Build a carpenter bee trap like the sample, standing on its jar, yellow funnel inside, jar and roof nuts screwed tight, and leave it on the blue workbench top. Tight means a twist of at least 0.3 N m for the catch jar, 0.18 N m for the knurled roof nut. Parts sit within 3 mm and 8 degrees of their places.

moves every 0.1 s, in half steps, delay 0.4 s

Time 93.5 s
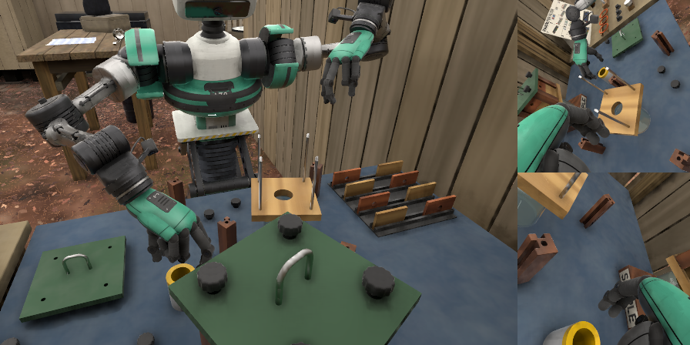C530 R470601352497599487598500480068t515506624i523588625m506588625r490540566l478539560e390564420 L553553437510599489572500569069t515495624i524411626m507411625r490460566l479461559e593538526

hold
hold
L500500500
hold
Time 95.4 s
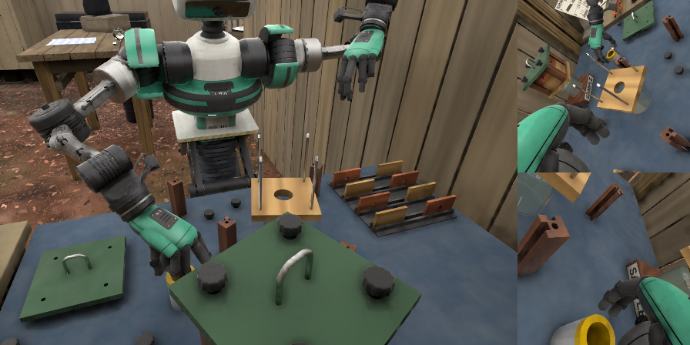C530 R469608351498599486598500480068t515506624i523588625m506588625r490540566l478539560e390567421 L561553444511599491564500577069t515495624i524411626m507411625r490460566l479461559e592543537

Rt500506500i500495500m500495500
Rt500505500i500495500m500495500
Rt500504500i500495500m500495500
Rt500504500i500495500m500495500
Rt500504500i500495500m500495500
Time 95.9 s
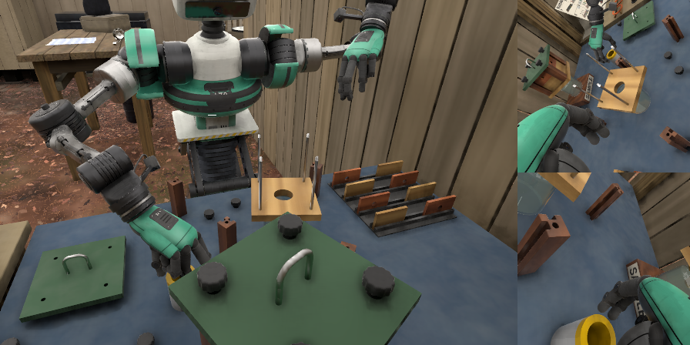C530 R469609351498599486598500480059t515510624i523585625m506584625r490540566l478539560e390567421 L561553444511599491564500577069t515495624i524411626m507411625r490460566l479461559e592543536

Rt500504500i500495500m500495500
Rt500501500i500499500m501500500
Rt501508499i500498499m500498499r500500499l500500499
Rt501515498i500495499m500495499r500500497l501500497
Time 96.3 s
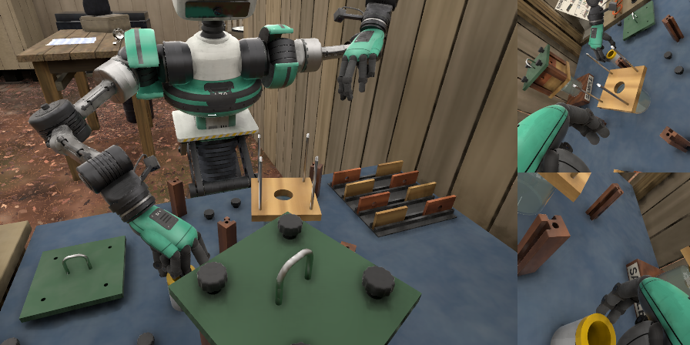C530 R469608351498599486598500480049t515515624i523579626m506578625r490540566l478539560e390567421 L561553444511599491564500577069t515495624i524411626m507411625r490460566l479461559e592543536

Rt501518497i499492499m500492498
R500486500t501516497r500500497l501501497
R500462500t501517497i499490499m500490498r500500497l501500498
R499440502r500500497l500500498
R499430502r500500497l500500498
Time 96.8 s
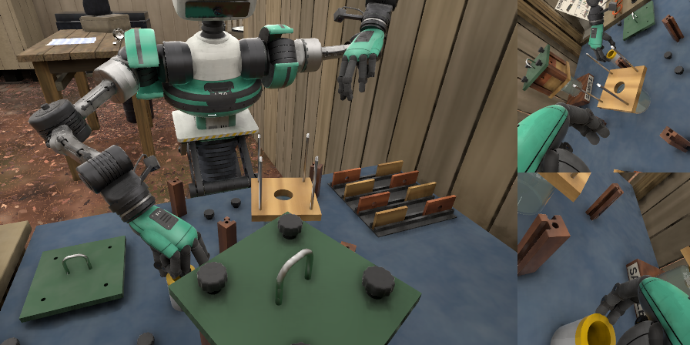C530 R469609351498599486598500480046t515516624i524578625m506577625r490540565l479539559e390567421 L561553444511599491564500577069t515495624i524411626m507411625r490460566l479461559e592543536

R500426506500498500500r500500497l500500498
R503424516e496466492
R504420531502498501500m500491498r500501498l500501498
R506412546502496501500
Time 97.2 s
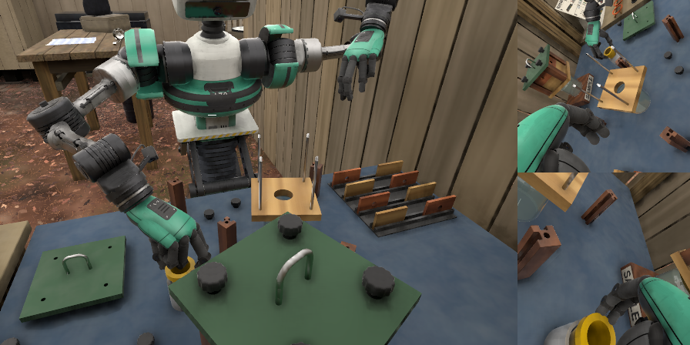C530 R469602351498599486598500480045t515517624i524577625m506576625r490540561l479540555e390565420 L561553444511599491564500577069t515495624i524411626m507411625r490460566l479461559e592543536

R509406554500494500500
R509408556r499501499l500501499
R509408556500496500500
R509406556502494501500
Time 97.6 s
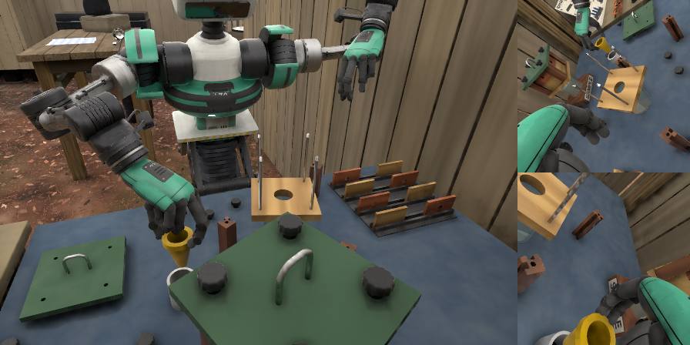C530 R470586354497599486598500481044t515517624i524577625m506576625r490540558l479540553e389559419 L561553444511599491564500577069t515495624i524411626m507411625r490460566l479461559e592544536

R517410556502494501500r500501499e510458495
R527416558502494501500
R545428560500492500500
R568444556500490500500
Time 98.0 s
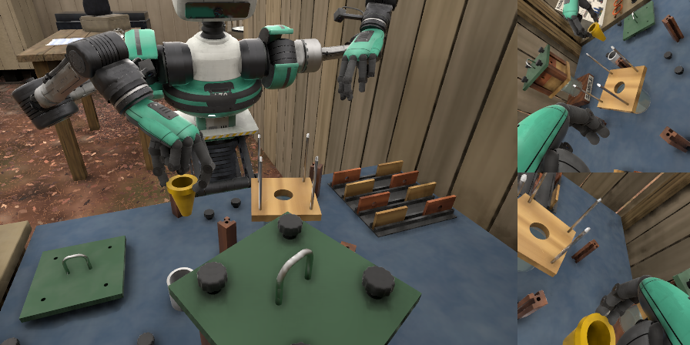C530 R472566366498599485599500484044t515517624i524577625m506576625r490541557l478542551e387552419 L561553444511599491564500577069t515495624i524411626m507411625r490460566l479461559e592544536

R584466551502490501500
R595484545502490501500
R599496539500488500500
R599504539498488499500e571486494
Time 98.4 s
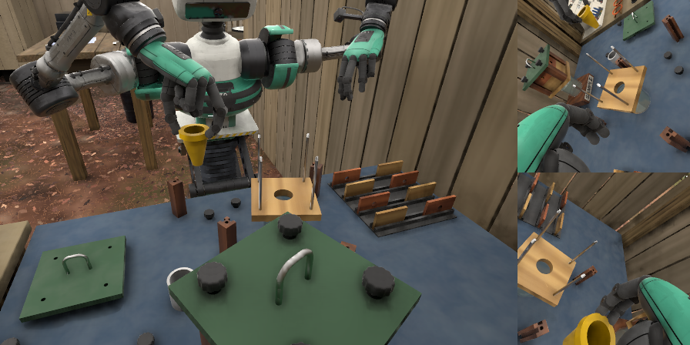C530 R478548378499599486599500489044t515517624i524577625m506576625r490542556l478542551e392544418 L561553444511599491564500577069t515495624i524411626m507411625r490460566l479461559e592544536

R589516536499490497500e562492498
R575532529501490498500e551506498
R554548520e532520498
R536558512e513526498
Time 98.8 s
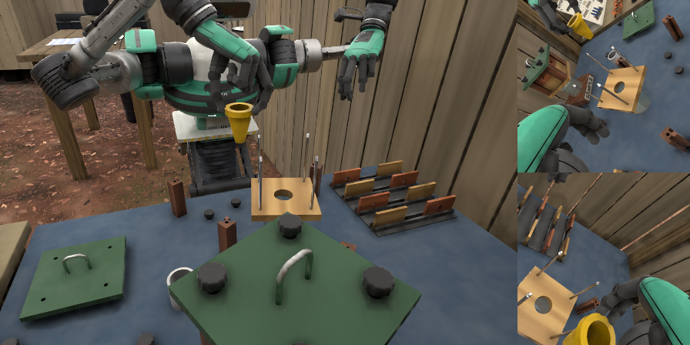C530 R497543388499599486600501497044t515517624i524577625m506576625r490542556l478542551e407540414 L561553444511599491564500577069t515495624i524411626m507411625r490460566l479461559e592544536

R520560509
R509564505
R502566501
R500566500
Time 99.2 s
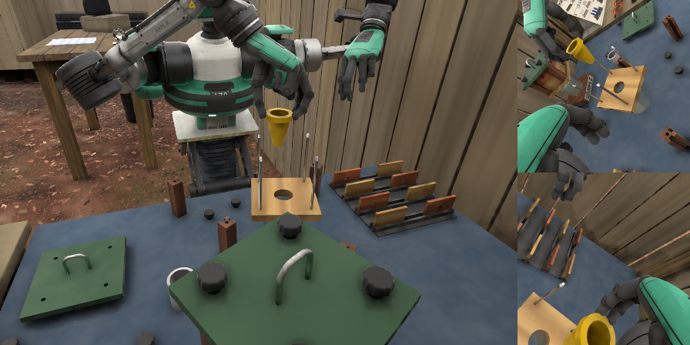C530 R514550394500599486600501504044t515517624i524577625m506576625r490542556l478542551e418541414 L561553444511599491564500577069t515495624i524411626m507411625r490460566l479461559e592544536

R500564500
R500556500
R499540502
hold
